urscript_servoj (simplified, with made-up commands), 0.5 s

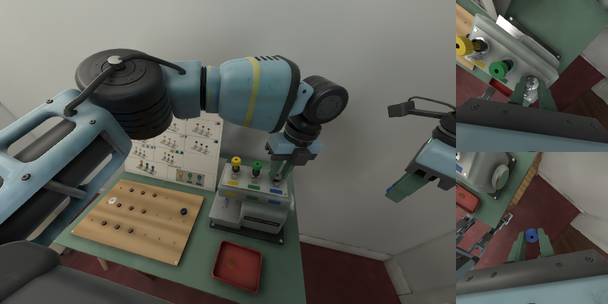R joints 125 55 -74 113 102 -108 -167, 448 -267 252, 1 0 -100, 75 -66 0, 25. L joints 136 -4 -103 71 111 -91 94, 499 -53 185, -5 13 -99, 38 -91 -14, 25. Torso joints 386. Base. Head 13 41. Camera 204 19 505, 73 17 -66, 23 -97 0
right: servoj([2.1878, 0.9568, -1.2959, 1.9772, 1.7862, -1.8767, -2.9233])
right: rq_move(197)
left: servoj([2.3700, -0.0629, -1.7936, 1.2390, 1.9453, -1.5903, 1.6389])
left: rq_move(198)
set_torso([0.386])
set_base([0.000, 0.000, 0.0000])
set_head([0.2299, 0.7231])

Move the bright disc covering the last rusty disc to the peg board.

right: rq_move(212)
left: servoj([2.3899, -0.0632, -1.7734, 1.2253, 1.9570, -1.6202, 1.6314])
left: rq_move(204)
set_base([0.000, 0.000, -0.0002])
set_head([0.2279, 0.7226])
